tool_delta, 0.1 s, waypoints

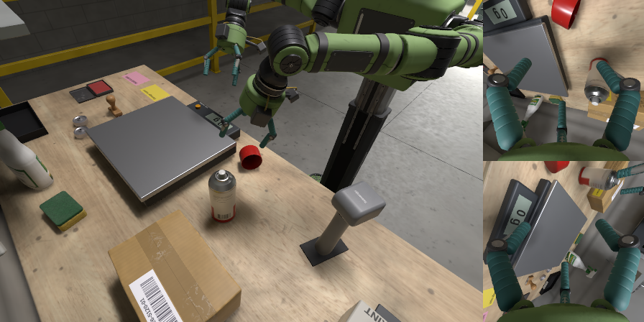R -41 360 701, -16 71 -69, 50 -54 -68, 102. L 14 382 480, -31 93 20, 80 36 -48, 102. Camera 1470, 2 71 71, 100 -3 0

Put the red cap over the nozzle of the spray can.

R500498499501500500501 L569501556467501480500
